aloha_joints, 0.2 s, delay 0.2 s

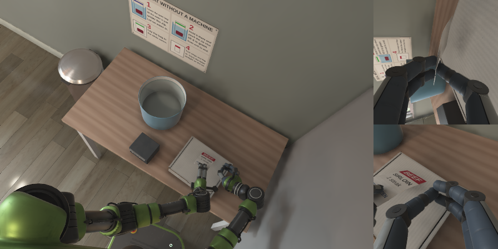R joints 20 2 80 61 -91 18, 563 -212 164, 69 36 -63, 46 -89 0, 0, tips 0 -4 145, 12 5 146, -12 4 147. L joints -54 14 63 -31 -68 74, 526 -104 149, 92 20 -34, -34 -3 -94, 0, tips 0 7 145, 12 -6 146, -12 -6 146. Torso joints 801. Base. Camera 129 -21 1481, 40 4 -92, 35 -93 11
[-0.946, 0.240, 1.096, -0.534, -1.184, 1.299, 0.00, 0.000, 0.007, 0.145, 0.012, -0.006, 0.146, -0.012, -0.006, 0.146, 0.356, 0.033, 1.399, 1.062, -1.580, 0.309, 0.00, 0.000, -0.004, 0.145, 0.012, 0.005, 0.146, -0.012, 0.004, 0.147, 0.801, 0.000, 0.000, 0.000]

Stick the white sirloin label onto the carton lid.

[-0.959, 0.331, 0.883, -0.573, -1.213, 1.268, 0.00, 0.000, 0.000, 0.141, 0.012, 0.002, 0.143, -0.012, 0.003, 0.143, 0.244, 0.190, 1.183, 0.966, -1.665, 0.246, 0.00, 0.000, -0.002, 0.145, 0.012, 0.004, 0.146, -0.012, 0.002, 0.146, 0.801, 0.000, 0.000, 0.000]
